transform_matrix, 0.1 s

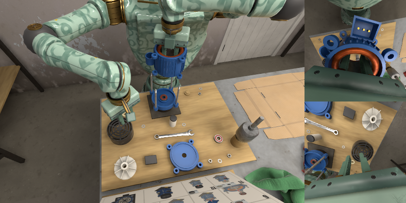R 501 -196 979, 0 0 -100, 60 -80 0, 27. L 322 -23 1084, 1 0 -100, 28 96 0, 29. Base. Camera 800 -112 1483, -59 2 -81, 7 100 -2
right matrix: 0.797 0.604 0.000 0.501 0.604 -0.797 0.000 -0.196 0.000 0.000 -1.000 0.979; gripper: 0.027
left matrix: -0.959 0.283 0.005 0.322 0.283 0.959 0.001 -0.023 -0.005 0.003 -1.000 1.084; gripper: 0.029
base: 0.000 0.000 0.000

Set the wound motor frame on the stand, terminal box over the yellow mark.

right matrix: 0.797 0.604 0.001 0.500 0.604 -0.797 0.000 -0.196 0.001 0.000 -1.000 0.980
left matrix: -0.990 0.138 0.005 0.318 0.138 0.990 0.002 -0.032 -0.004 0.003 -1.000 1.089; gripper: 0.043
